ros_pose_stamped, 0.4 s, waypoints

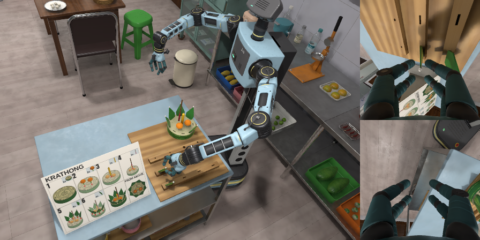R 517 -261 952, 5 17 -98, -59 80 11, 36, tips 19 -26 131, 19 26 131, -19 26 131, -19 -26 131. L 551 447 928, 39 -31 -87, -23 88 -42, 18, tips 19 17 131, 19 -17 131, -19 -17 131, -19 17 131. Base. Camera 749 1115 2076, -20 -63 -75, -98 18 11
right_pose: {position: {x: 0.5167, y: -0.2613, z: 0.9524}, orientation: {x: -0.307, y: 0.948, z: 0.073, w: 0.048}}
right_gripper: {position: 0.0357}
right_thumb: {thumb_x: 0.0186, thumb_y: -0.0262, thumb_z: 0.1312}
right_index: {index_x: 0.0186, index_y: 0.0257, index_z: 0.1308}
right_middle: {middle_x: -0.0186, middle_y: 0.0257, middle_z: 0.1309}
right_ring: {ring_x: -0.0186, ring_y: -0.0259, ring_z: 0.1309}
left_pose: {position: {x: 0.5515, y: 0.4471, z: 0.9277}, orientation: {x: -0.153, y: 0.954, z: -0.193, w: 0.173}}
left_gripper: {position: 0.0181}
left_thumb: {thumb_x: 0.0188, thumb_y: 0.0169, thumb_z: 0.1311}
left_index: {index_x: 0.0186, index_y: -0.0174, index_z: 0.1307}
left_middle: {middle_x: -0.0186, middle_y: -0.0173, middle_z: 0.1311}
left_ring: {ring_x: -0.0186, ring_y: 0.0172, ring_z: 0.1310}
base: {forward: 0.0000, left: 0.0000, turn_left: 0.000}

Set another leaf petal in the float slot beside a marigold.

right_pose: {position: {x: 0.5165, y: -0.2617, z: 0.9524}, orientation: {x: -0.307, y: 0.948, z: 0.073, w: 0.048}}
right_gripper: {position: 0.0361}
right_thumb: {thumb_x: 0.0186, thumb_y: -0.0263, thumb_z: 0.1305}
right_index: {index_x: 0.0186, index_y: 0.0264, index_z: 0.1307}
right_middle: {middle_x: -0.0186, middle_y: 0.0253, middle_z: 0.1309}
right_ring: {ring_x: -0.0186, ring_y: -0.0254, ring_z: 0.1311}
left_pose: {position: {x: 0.5572, y: 0.4486, z: 0.9200}, orientation: {x: -0.178, y: 0.949, z: -0.193, w: 0.175}}
left_gripper: {position: 0.0186}
left_thumb: {thumb_x: 0.0188, thumb_y: 0.0174, thumb_z: 0.1312}
left_index: {index_x: 0.0186, index_y: -0.0179, index_z: 0.1306}
left_middle: {middle_x: -0.0186, middle_y: -0.0177, middle_z: 0.1311}
left_ring: {ring_x: -0.0186, ring_y: 0.0176, ring_z: 0.1310}
base: {forward: 0.0000, left: 0.0001, turn_left: 0.000}
